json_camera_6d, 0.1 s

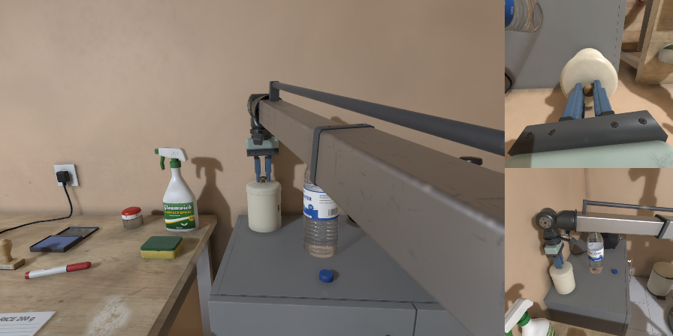R 34 29 788, 4 97 23, -100 5 -3, 20. Camera 375, -4 -97 -23
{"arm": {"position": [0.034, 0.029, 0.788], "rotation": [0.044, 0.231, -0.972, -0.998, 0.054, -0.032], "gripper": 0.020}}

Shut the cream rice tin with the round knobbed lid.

{"arm": {"position": [0.034, 0.031, 0.789], "rotation": [0.044, 0.231, -0.972, -0.998, 0.054, -0.032], "gripper": 0.048}}
